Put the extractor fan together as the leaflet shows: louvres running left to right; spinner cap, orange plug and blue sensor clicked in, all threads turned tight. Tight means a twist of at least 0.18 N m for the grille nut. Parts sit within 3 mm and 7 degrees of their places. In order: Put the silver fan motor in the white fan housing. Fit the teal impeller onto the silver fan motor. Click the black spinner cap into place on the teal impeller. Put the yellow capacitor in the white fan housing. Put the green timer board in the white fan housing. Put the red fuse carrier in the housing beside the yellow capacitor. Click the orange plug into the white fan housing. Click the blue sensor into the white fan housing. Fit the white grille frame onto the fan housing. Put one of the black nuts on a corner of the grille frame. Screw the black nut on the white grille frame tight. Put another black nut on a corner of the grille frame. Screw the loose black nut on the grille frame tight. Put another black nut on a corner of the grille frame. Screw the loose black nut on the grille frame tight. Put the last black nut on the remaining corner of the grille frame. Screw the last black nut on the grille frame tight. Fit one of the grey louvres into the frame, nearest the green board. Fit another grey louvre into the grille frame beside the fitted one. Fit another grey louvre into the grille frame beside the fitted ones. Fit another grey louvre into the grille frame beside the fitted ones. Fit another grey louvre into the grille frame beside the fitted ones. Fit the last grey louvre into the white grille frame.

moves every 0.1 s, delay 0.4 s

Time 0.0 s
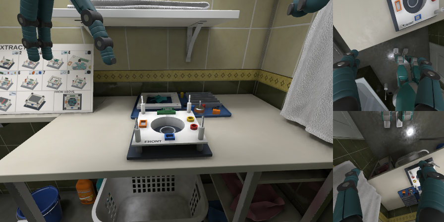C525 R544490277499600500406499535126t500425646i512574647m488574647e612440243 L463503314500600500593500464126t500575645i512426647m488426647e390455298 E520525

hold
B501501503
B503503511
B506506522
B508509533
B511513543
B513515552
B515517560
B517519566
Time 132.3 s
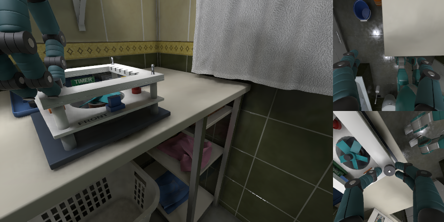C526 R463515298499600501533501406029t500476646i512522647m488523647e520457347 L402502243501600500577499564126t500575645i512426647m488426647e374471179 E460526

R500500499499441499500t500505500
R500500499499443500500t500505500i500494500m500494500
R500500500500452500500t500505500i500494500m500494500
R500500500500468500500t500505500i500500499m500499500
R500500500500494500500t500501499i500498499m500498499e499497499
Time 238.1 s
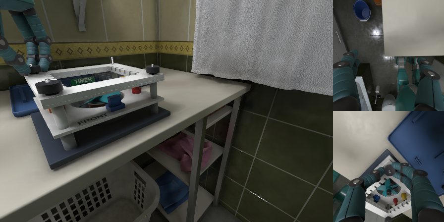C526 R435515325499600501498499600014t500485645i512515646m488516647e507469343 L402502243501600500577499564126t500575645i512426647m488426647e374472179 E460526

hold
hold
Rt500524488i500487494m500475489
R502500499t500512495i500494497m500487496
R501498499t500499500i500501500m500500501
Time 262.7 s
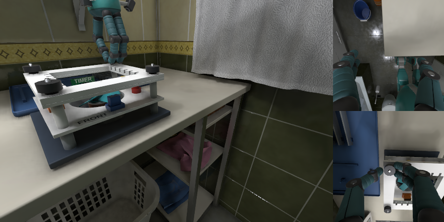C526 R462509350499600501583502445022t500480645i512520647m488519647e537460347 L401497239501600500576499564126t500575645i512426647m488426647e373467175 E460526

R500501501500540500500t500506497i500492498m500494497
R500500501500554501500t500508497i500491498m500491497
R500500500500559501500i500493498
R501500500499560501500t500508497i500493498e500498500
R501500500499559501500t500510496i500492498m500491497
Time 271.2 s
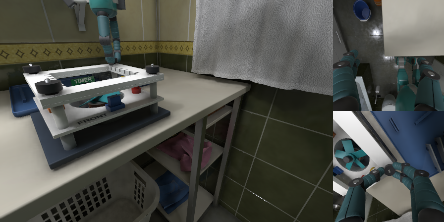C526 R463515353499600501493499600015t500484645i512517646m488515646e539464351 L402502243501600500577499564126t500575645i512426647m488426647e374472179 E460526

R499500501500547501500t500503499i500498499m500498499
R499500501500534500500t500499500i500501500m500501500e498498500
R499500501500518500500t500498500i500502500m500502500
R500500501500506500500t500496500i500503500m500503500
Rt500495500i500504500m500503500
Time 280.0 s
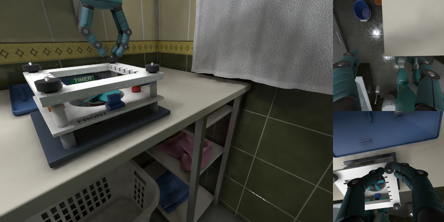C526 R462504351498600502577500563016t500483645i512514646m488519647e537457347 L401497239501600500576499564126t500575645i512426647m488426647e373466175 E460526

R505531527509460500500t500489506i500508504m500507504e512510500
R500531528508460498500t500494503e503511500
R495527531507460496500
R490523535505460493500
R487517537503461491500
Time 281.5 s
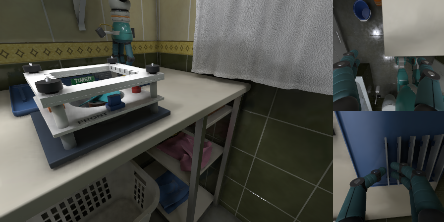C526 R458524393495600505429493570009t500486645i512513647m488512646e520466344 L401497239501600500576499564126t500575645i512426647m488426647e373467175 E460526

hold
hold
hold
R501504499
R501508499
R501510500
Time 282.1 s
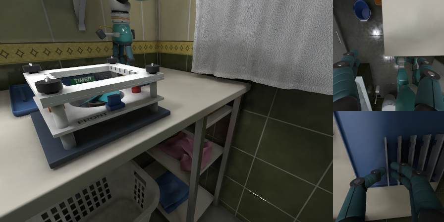C526 R458525393495600505429493570009t500486645i512513647m488512646e521466344 L401497239501600500576499564126t500575645i512426647m488426647e373467175 E460526

R500508500
R500505500
hold
hold
Rt500504500i500496500m500497500
Ri500495500m500496500
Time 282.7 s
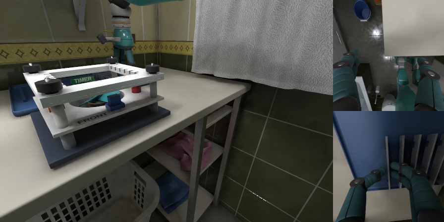C526 R458529392495600505429493570009t500486645i512513647m488512646e521468344 L401497239501600500576499564126t500575645i512426647m488426647e373467175 E460526

Rt500505500i500495500m500496500
Rt500505500i500495500m500496500
Rt500499500i500499500m500495500
Rt500502499i500497499m500499499
Rt500506497i500495497m500496498
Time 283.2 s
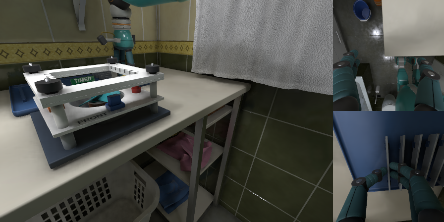C526 R458529392495600505429493570003t500489645i512509647m488510646e521468344 L401497239501600500576499564126t500575645i512426647m488426647e373467175 E460526

Rt500511495i500492496m500495497
Rt500512495i500492496m500493497
R500497500
R500493500t500510496
R500490500
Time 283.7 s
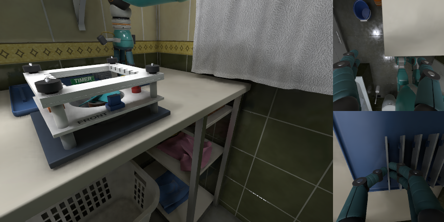C526 R458529392495600505429493570000t500490645i512508647m488508646e521468344 L401497239501600500576499564126t500575645i512426647m488426647e373467175 E460526

R500490498
R500492492502499501500
R501494484504499503500e526494507
R503496478505500504500
R504497475505500504500
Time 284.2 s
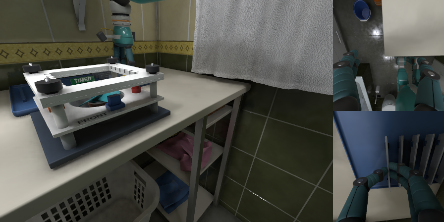C526 R458526392495600505429493570000t500491645i512508646m488508646e521467344 L401497239501600500576499564126t500575645i512426647m488426647e373467175 E460526

R503496474504500505500
R502495474504500505500
R501491475504500504500
R501488476503500503500
R500485479502500502500
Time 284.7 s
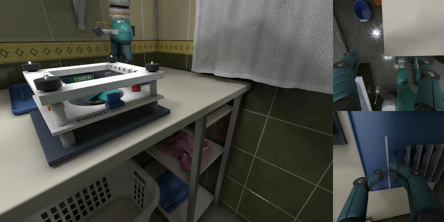C526 R459523382489598513430483569000t500491645i512508646m488508646e534464347 L401496239501600500576499564126t500575645i512426647m488426647e373466175 E460526

R498484480501500501500
R496482481
R495481483
R494481483499500499500
R493483482498500498500e491488499
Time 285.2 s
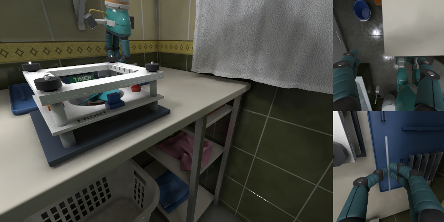C526 R460516369482596519431474567000t500491645i512508646m488508646e544461347 L401496239501600500576499564126t500575645i512426647m488426647e373466175 E460526

R493483482497500497500e489488499
R493484480497500497500e486492499
R494488479496500496500
R494487478496500496500
R495491477496500496500
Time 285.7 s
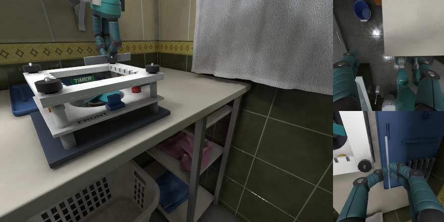C526 R457507360484597518431476568000t500491645i512508646m488508646e542457347 L401496239501600500576499565126t500575645i512426647m488426647e373467175 E460526

R496492475496500496500
R497495475495500496500
R498498475495500496500
R499500475495500496500
R499501475495500496500
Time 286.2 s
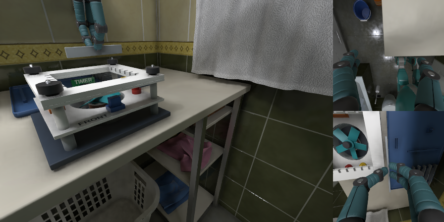C526 R455506351491599511430486569000t500491645i512508646m488508646e535460350 L402502243501600500577499564126t500575645i512426647m488426647e374472179 E460526

R499501479496500497500
R499502484497500498500
R500503491498500499500
R500504497
R500504500
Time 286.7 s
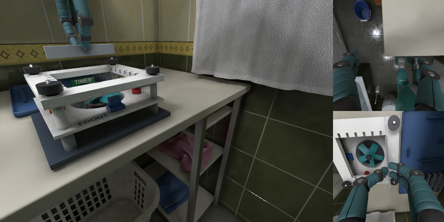C526 R455506337498600503429497570000t500491645i512508646m488508646e529460349 L402502243501600500577499564126t500575645i512426647m488426647e374472179 E460526

R500503500
R500502500
hold
hold
hold
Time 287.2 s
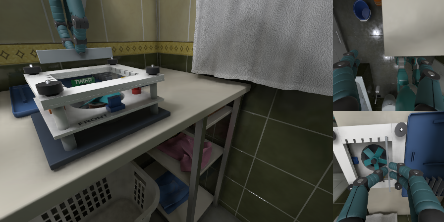C526 R454507334500600500429500570000t500491645i512508646m488508646e527461349 L402502243501600500577499564126t500575645i512426647m488426647e374472179 E460526

R500506500502501502500
R501511500504501503500
R501511500503500503500
R500507500
R500506500
R500506500
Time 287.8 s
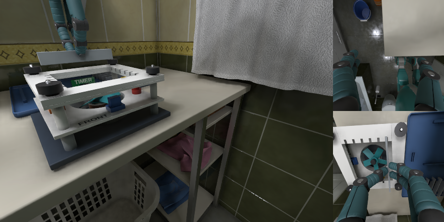C526 R454509334498600501429498571000t500491645i512508646m488508646e528461349 L402502243501600500577499564126t500575645i512426647m488426647e374472179 E460526

R500504500
hold
R500500500
hold
hold
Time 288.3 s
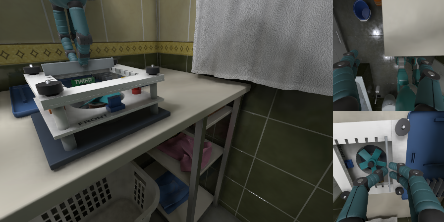C526 R455513334496600504429494571000t500491645i512508646m488508646e529464350 L402502243501600500577499564126t500575645i512426647m488426647e374472179 E460526

hold
R500502500
R500504500t500508496i500494498m500494497
Rt500503499i500498499m500498499
Rt500499500i500501500m500501500
Rt500498500i500502500m500502500
Rt500498500i500502500m500502500
hold
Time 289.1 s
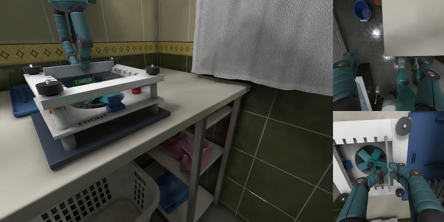C526 R455515334496600504429494571000t500491645i512508647m488508646e529464350 L402502243501600500577499564126t500575645i512426647m488426647e374472179 E460526

R500499500t500499500
R500492500t500499500i500501500
R500484502501499500500t500496500i500503500m500503500
R498485509502488500500i500503500
R495491517503476500500
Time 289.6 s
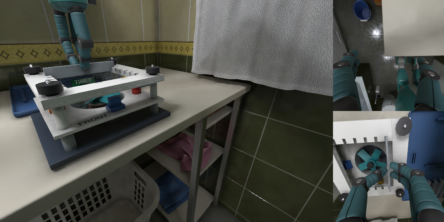C526 R455515334496600504429494571005t500489645i512510647m488511646e530464350 L402502243501600500577499564126t500575645i512426647m488426647e374472179 E460526

R494498523504469500500
R494504525505465500500i500501500
R495507525507463500500e506501501
R495509524508462501500e507500501
R497510523509462500500
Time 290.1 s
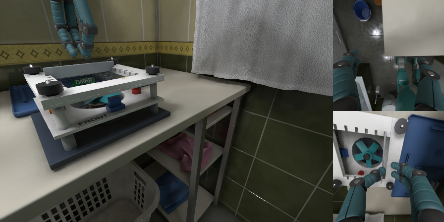C526 R453509339494600506415492552011t500485645i512513647m488513646e529462350 L402502243501600500577499564126t500575645i512426647m488426647e374472179 E460526

R500514523509463499500
R503518522508463498500
R506522521507463497500
R508523523506463495500
R509524524504464493500
